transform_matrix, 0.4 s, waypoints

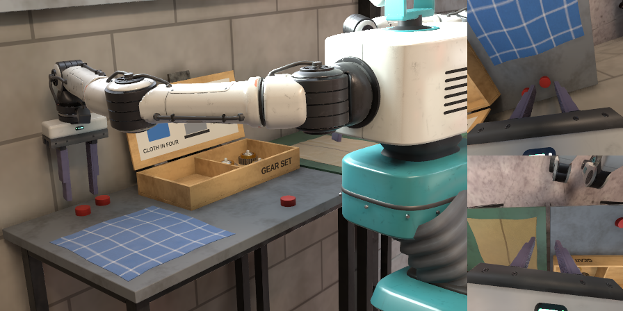R 407 -187 103, 18 0 -98, -1 100 0, 52. L 612 426 53, 9 0 -100, 0 100 0, 49. Base. Camera -669 920 486, 78 -56 -27, -59 -81 -5
right matrix: -0.984 -0.006 0.177 0.407 -0.006 1.000 -0.002 -0.187 -0.177 -0.003 -0.984 0.103; gripper: 0.052
left matrix: -0.996 -0.001 0.093 0.612 -0.001 1.000 -0.002 0.426 -0.093 -0.002 -0.996 0.053; gripper: 0.049
base: 0.000 0.000 0.000

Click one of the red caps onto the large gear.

right matrix: -0.984 -0.006 0.177 0.407 -0.007 1.000 -0.001 -0.187 -0.177 -0.003 -0.984 0.103
left matrix: -0.996 -0.002 0.095 0.613 -0.002 1.000 0.002 0.425 -0.095 0.002 -0.996 0.018
